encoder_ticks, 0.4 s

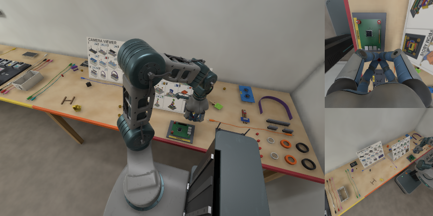R joints 64 69 5 122 0 53 1, -80 -374 119, 0 0 -100, -70 -71 0, 7, tips 0 -12 157, 13 0 156, 0 14 156, -13 0 156. Torso joints 553. Base. Head -74 50. Camera -40 89 720, 17 -61 -77, -96 -27 0
2778,2838,2101,3437,2043,2654,2062,7,0,-12,157,13,0,156,0,14,156,-13,0,156,553,0,0,2048,1201,2621

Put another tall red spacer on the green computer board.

2777,2839,2121,3448,2043,2623,2062,0,0,-7,154,6,0,152,0,6,152,-6,0,153,553,0,0,2048,1202,2621
